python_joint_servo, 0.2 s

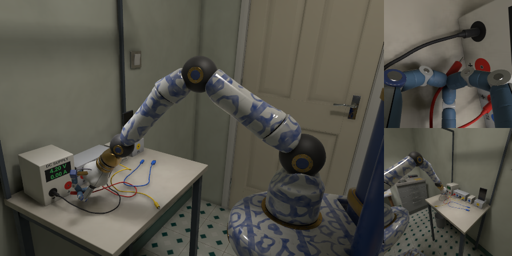R joints 13 52 6 91 -11 -2 65, 727 -89 37, 64 -3 -77, 32 -90 31, 2, tips 0 -10 132, 6 3 130, -8 6 132. Torso joints 542. Base. Camera 288 668 564, 8 -94 -33, -99 -10 5
arm.servo_j([0.235, 0.901, 0.110, 1.586, -0.200, -0.035, 1.130])
arm.gripper.move(0.002)
arm.move_thumb(0.000, -0.010, 0.132)
arm.move_index(0.006, 0.003, 0.130)
arm.move_middle(-0.008, 0.006, 0.132)
torso.move(0.542)
base.move(0.000, 0.000, 0.000)

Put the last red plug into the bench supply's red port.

arm.servo_j([-0.144, 0.899, -0.299, 1.626, 0.089, -0.058, 1.333])
arm.gripper.move(0.000)
arm.move_thumb(0.000, -0.003, 0.128)
arm.move_index(0.000, 0.000, 0.126)
arm.move_middle(0.001, -0.001, 0.125)
